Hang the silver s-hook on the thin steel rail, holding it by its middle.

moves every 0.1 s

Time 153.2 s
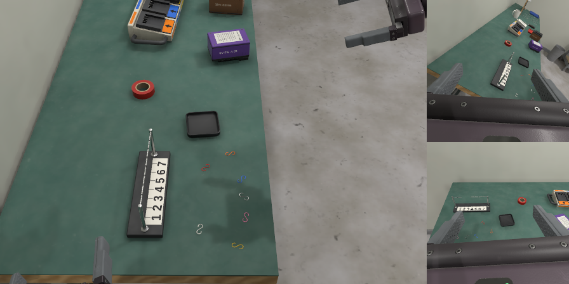C547 R561613432407534509505488599110e668630380 L451631320483531594591469527110e507648209

R501499499 L501499499
R497505495499501498500
R491513490497503495500
R483523484495506491500
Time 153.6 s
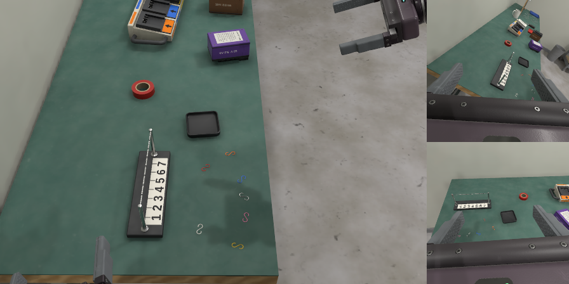C547 R558617429409540511508491599110e668629380 L451631320483531594591469527110e507648209

R478530479494508488500
R476534477493508487500
R476535477493508486500 L500500498
R485526484495507489500e498469516
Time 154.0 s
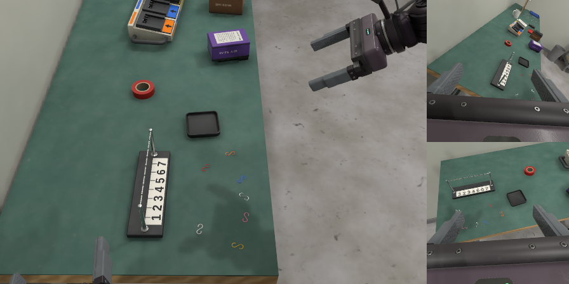C547 R547633420421559516518498598110e669619385 L451631320483531594591469527110e507648209

R496511493e493495508
Re491516502
Re488523501
Re485524502
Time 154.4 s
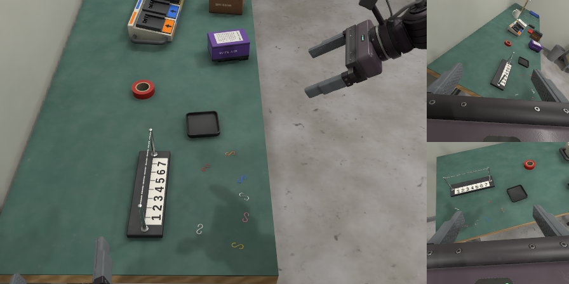C547 R547634419422560517520498598110e665623387 L451631320483531594591469527110e507648209

Re483524502
R499500498499500500460e483521502
R492511492497503495460e492497509
R486526485495506490460e491478518
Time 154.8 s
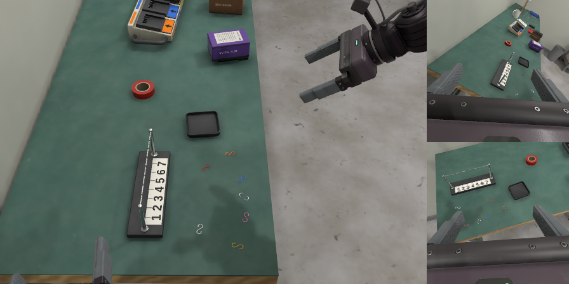C547 R544638417426565517523500597110e659629389 L451631320483531594591469527110e507648209

R483533483493508487500e477486523
R482534482493509487460e463498523
R482535483493508486460e458499522
R483536483493508486460e456497520
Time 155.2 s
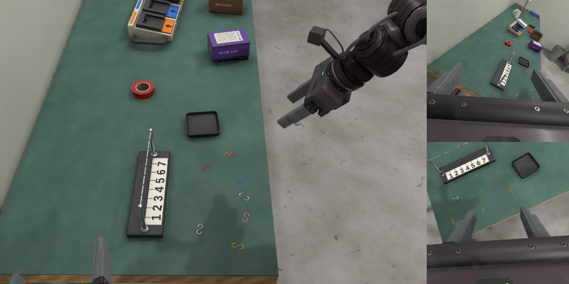C547 R537651411441578518534504594070e645625398 L451631320483531594591469527110e507648209

R484536483492508486460e456491518
R485536483492509486460e457483517
R486536484493509486472e458479515
R488536486493508486500e456480511
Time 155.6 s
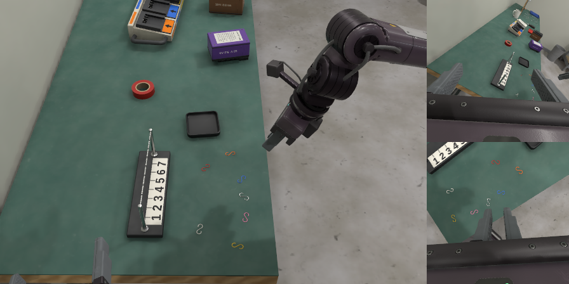C547 R530668404461591515548506588018e627619406 L451631319483531594591469527110e507648209

R489536488492508486500e455485506 L501499500
R490536488492509486500e454488502
R491536488492509486500e453491498
R491536490493508486500e452494494
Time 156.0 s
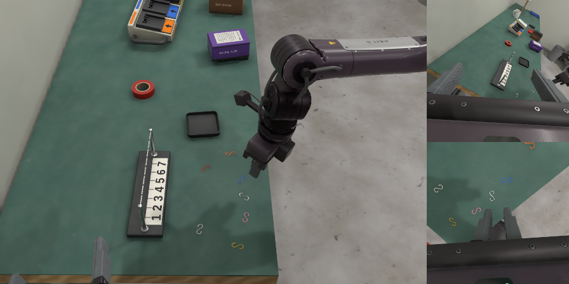C547 R524686398486599506562504579018e607613407 L451631320483531594591469527110e507648209

R492533491494507488500e457493492
R494529493495506490500e463493491
R496523495496504494500e475493493
R498517496498502498500e484496495
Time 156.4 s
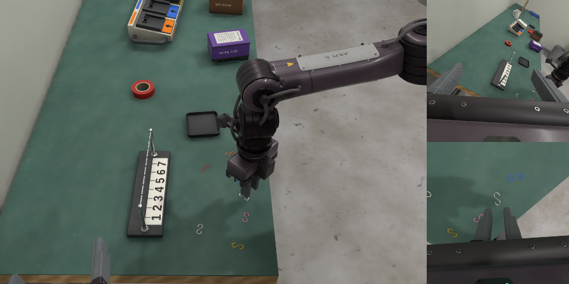C547 R521698396500600500568500573018e592610403 L451631319483531594591469527110e507648209

R500510498e493497498
hold
hold
hold
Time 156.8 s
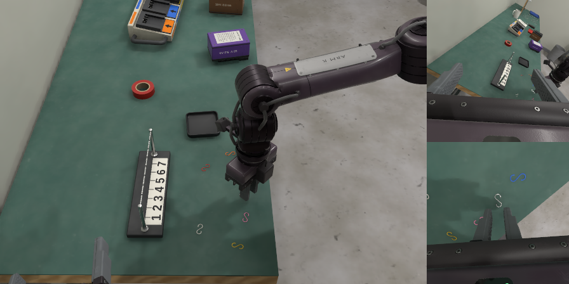C547 R520700395500600500568500573018e590609403 L451631320483531594591469527110e507649209

hold
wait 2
R503499500
hold
hold
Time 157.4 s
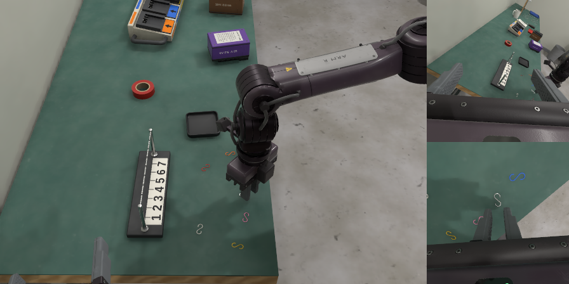C547 R521700395500600500568500573018e591609403 L451631320483531594591469527110e507649209

R501500500
R498502503501499499500
R496504506502498498500e485496494
R496507505502498499500e487495495
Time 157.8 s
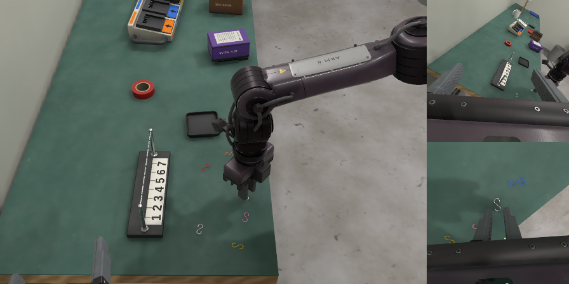C547 R519701397502600502567498574018e588609402 L451631320483531594591469527110e507648209

R498510503502498499500e488498495
R500509502
R501506501
R502505500
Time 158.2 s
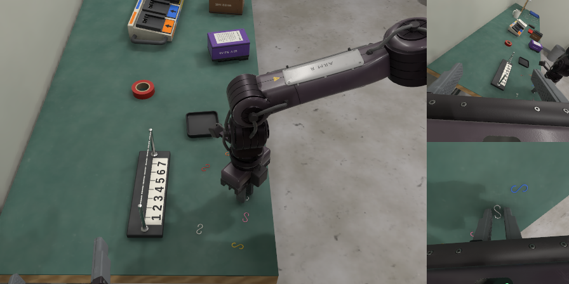C547 R519705398503600503566496575018e585609401 L451631320483531594591469527110e507648209

R501503499
R501502499
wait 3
R502500500
R502500500500500500490
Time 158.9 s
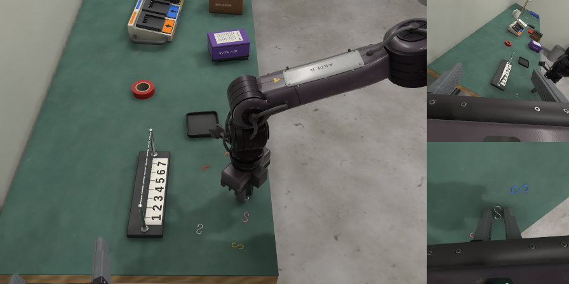C547 R519706398502600503566496575018e585609401 L451631320483531594591469527110e507648209

hold
hold
hold
R502501500
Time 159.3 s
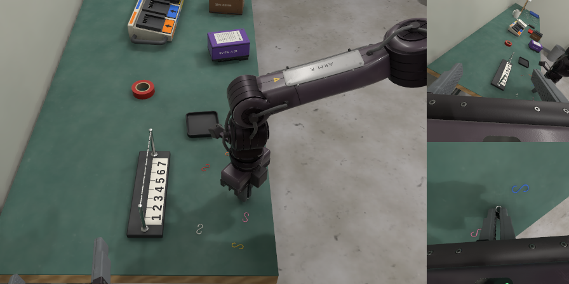C547 R518705398502600503566496575006e585609401 L451631319483531594591469527110e507648209

hold
R502501500499500500500
R502498500498500501500
R502495500497500503500
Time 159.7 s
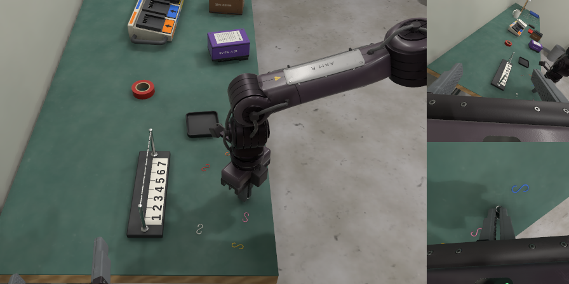C547 R519705398501600501566498575006e586609401 L451631320483531594591469527110e507648209

R502495500
hold
hold
hold
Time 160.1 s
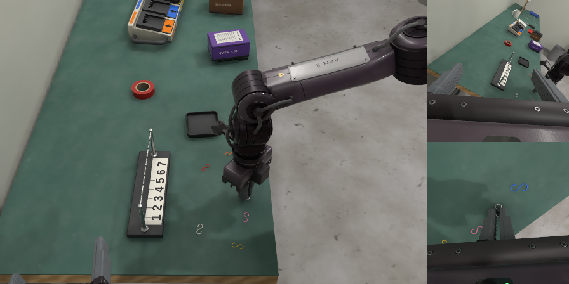C547 R519704398500600500566500575006e588609402 L451631320483531594591469526110e507648209

R501499500
R501499500500500500513
R502498499
R503497498
R504496498
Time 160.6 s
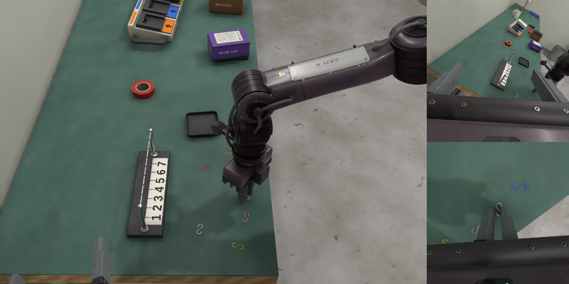C547 R519704397500600500566500575018e588608402 L451631320483531594591469527110e507648209

R504496499
hold
hold
R501499499
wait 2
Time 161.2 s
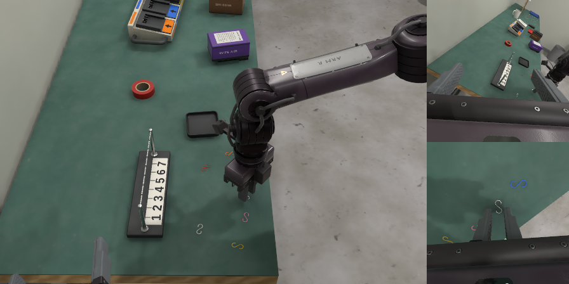C547 R520703397500600500566500575019e589608402 L451631320483531594591469527110e507648209

hold
R501500501501500500500
R500501503501500499500
R500502503501501499500
R500503502501501499500
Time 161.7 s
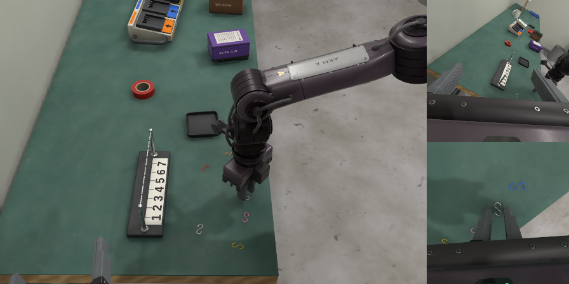C547 R519703398501600501566499575019e587608402 L451631320483531594591469527110e507648209

R501504500501500499500
R502505500
R502505500
R502503500
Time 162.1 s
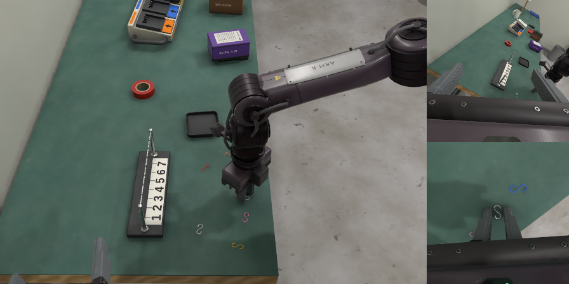C547 R519706398502600502566497575019e586609401 L451631319483531594591469527110e507648209

hold
R501500500
hold
hold
R502500499500500500489
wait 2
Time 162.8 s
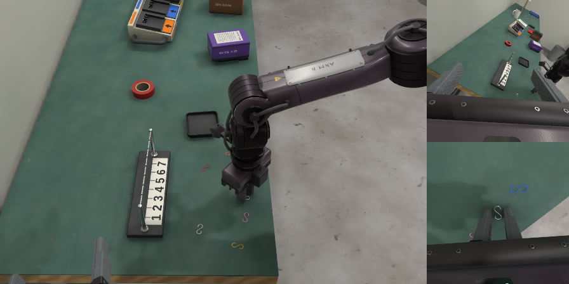C547 R519706398502600502566497575019e586609401 L451631320483531594591469527110e507648209

hold
hold
hold
R501499500
